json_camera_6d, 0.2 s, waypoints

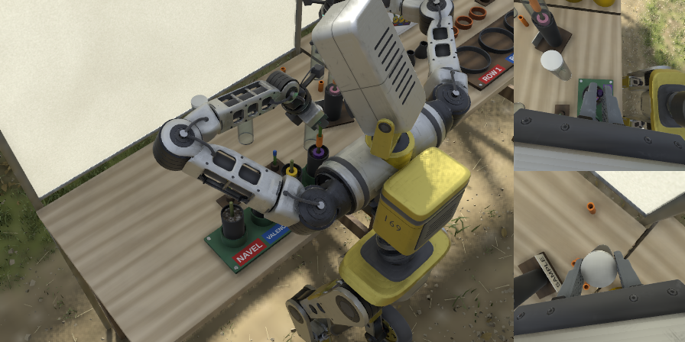R 195 -402 1761, -27 60 75, -1 -78 62, 46. L 162 -127 1403, 51 28 81, 51 66 -55, 10. Base. Camera 1261, -3 -62 -78
{"right": {"position": [0.195, -0.402, 1.761], "rotation": [-0.963, -0.159, -0.219, -0.012, -0.782, 0.623], "gripper": 0.046}, "left": {"position": [0.162, -0.127, 1.403], "rotation": [0.694, -0.693, -0.197, 0.506, 0.663, -0.551], "gripper": 0.010}, "base": [0.000, 0.000, 0.000]}

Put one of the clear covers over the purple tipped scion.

{"right": {"position": [0.195, -0.402, 1.761], "rotation": [-0.963, -0.160, -0.219, -0.011, -0.782, 0.623], "gripper": 0.043}, "left": {"position": [0.163, -0.124, 1.406], "rotation": [0.696, -0.692, -0.191, 0.506, 0.662, -0.554], "gripper": 0.007}, "base": [0.000, 0.000, 0.000]}
